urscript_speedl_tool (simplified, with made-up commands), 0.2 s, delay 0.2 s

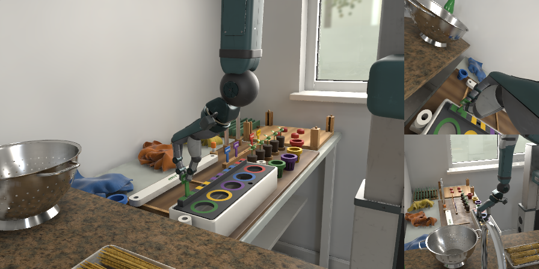R -48 278 695, -10 99 -4, -77 -5 64, 0, tips 15 39 124, 21 52 126, 4 55 125. Base. Camera 427, -1 26 97, 100 4 0

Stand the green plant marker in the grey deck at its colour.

speedl(in_tool([0.000, 0.000, 0.000, 0.00, 0.00, 0.00]), a=5)
rq_move(244)
set_thumb([-0.001, -0.032, 0.006])
set_index([-0.001, 0.027, 0.007])
set_middle([-0.001, 0.021, 0.006])
set_base([0.000, 0.000, 0.00])
